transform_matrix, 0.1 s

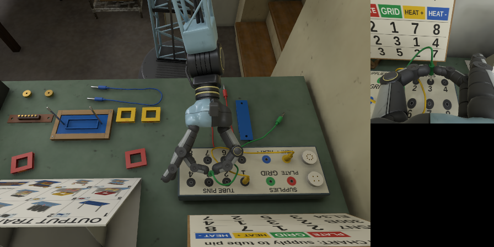R 964 224 141, 92 12 -37, 13 -99 -1, 6, tips 0 -17 158, 30 102 174, 0 12 160, -30 94 176. Camera 1130 192 678, -48 -7 -88, -11 99 -2
matrix: 0.371 0.130 0.920 0.964 0.038 -0.991 0.125 0.224 0.928 -0.011 -0.372 0.141; gripper: 0.006; thumb: 0.000 -0.017 0.158; index: 0.030 0.102 0.174; middle: 0.000 0.012 0.160; ring: -0.030 0.094 0.176

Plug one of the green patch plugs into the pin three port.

matrix: 0.366 0.129 0.922 0.963 0.038 -0.992 0.124 0.223 0.930 -0.011 -0.367 0.130; gripper: 0.000; thumb: 0.000 0.000 0.146; index: 0.030 0.107 0.171; middle: 0.000 -0.013 0.143; ring: -0.030 0.093 0.177
